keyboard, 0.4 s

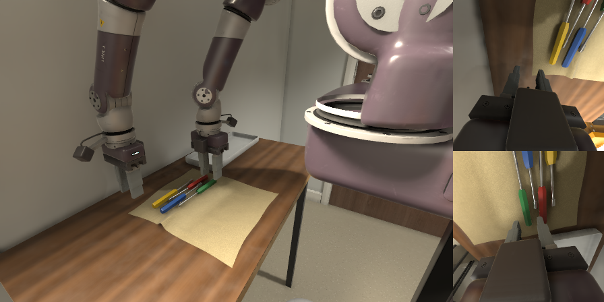R -49 309 559, 1 100 -1, -82 1 57, 36. L -240 299 462, 0 100 1, 82 0 -57, 36. Base. Camera 351, -1 40 92, 100 1 0

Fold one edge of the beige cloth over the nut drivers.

R> a47 r8 w58 L> f1
